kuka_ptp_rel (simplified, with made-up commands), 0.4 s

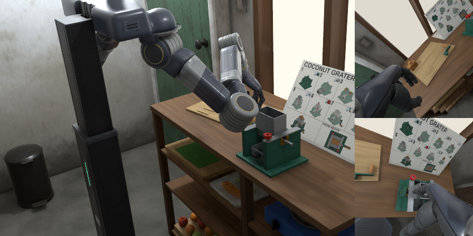R joints 55 54 -81 119 43 -107 75, 389 -171 218, -28 19 -94, 86 -39 -34, 92, tips 15 -9 124, 24 101 126, 4 95 126, -10 40 66, -21 39 60. L joints 107 45 -58 134 73 -102 -5, 301 339 305, 0 -1 -100, -98 20 -1, 33, tips 15 -23 124, 23 -71 126, 7 -71 126, -10 -41 66, -21 -39 60. Torso joints 700. Base. Camera -477 -1396 870, 40 82 -42, 87 -48 -10

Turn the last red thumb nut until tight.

R: PTP_REL {A1 -0.19, A2 0.03, A3 0.03, A4 -0.05, A5 -0.02, A6 -0.06, A7 0.12}
R: GRIP(96.0)
R: SET_middle({middle_x -0.6, middle_y 7.3, middle_z -2.7})
L: PTP_REL {A1 0.07, A2 -0.07, A3 -0.03, A4 -0.14, A5 -0.02, A6 0.03, A7 -0.20}
L: GRIP(32.7)
SET_base({forward 0.0, left 0.3, turn_left 0.02})
